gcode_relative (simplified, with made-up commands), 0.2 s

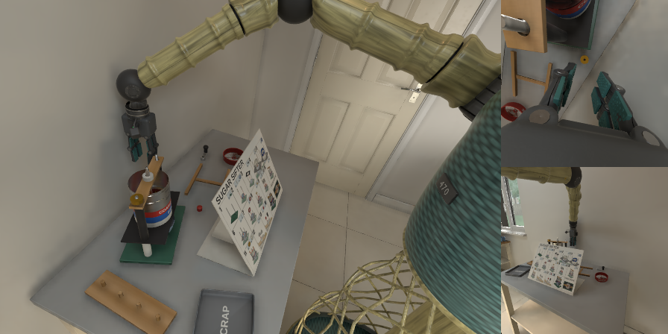R 933 -160 207, 0 1 -100, 99 15 0, 39. Base. Camera 488 408 720, 12 -78 -61, -96 -26 14

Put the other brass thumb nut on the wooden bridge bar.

G91 G1 X0.9 Y-0.2 Z-43.6
